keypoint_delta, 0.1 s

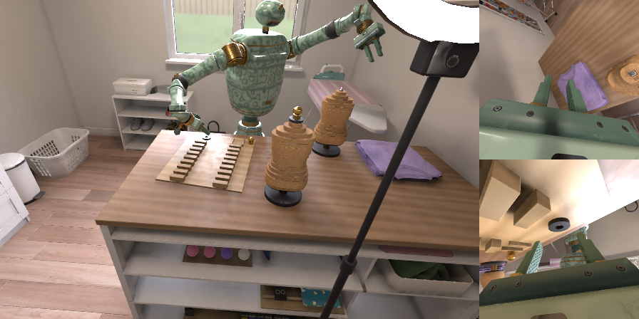R -169 580 1192, 47 72 52, -75 2 66, 65. L 579 157 1105, 23 70 -68, -41 70 58, 29. Base. Camera 1443, 2 53 85, 100 -5 0

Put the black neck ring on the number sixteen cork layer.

R500504501501500501501500501 L500500500 B500500500
